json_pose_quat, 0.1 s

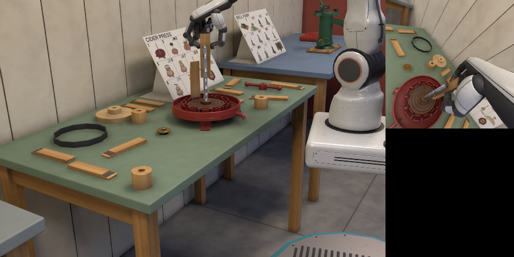R 583 -169 1014, 4 -5 -100, 99 12 3, 18, tips 25 39 155, 24 93 156, 9 63 91, -14 60 81, -31 59 74. Base. Camera 92 1375 1302, 32 -89 -34, -95 -32 -3
{"arm": {"position": [0.583, -0.169, 1.014], "rotation": [0.032, 0.662, 0.748, -0.005], "gripper": 0.018, "thumb": [0.025, 0.039, 0.155], "index": [0.024, 0.093, 0.156], "middle": [0.009, 0.063, 0.091], "ring": [-0.014, 0.060, 0.081], "little": [-0.031, 0.059, 0.074]}, "base": [0.000, 0.000, 0.000]}

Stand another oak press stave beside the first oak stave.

{"arm": {"position": [0.583, -0.170, 1.003], "rotation": [0.033, 0.662, 0.749, -0.005], "gripper": 0.014, "thumb": [0.025, 0.042, 0.154], "index": [0.024, 0.091, 0.155], "middle": [0.009, 0.062, 0.094], "ring": [-0.014, 0.060, 0.083], "little": [-0.030, 0.058, 0.076]}}
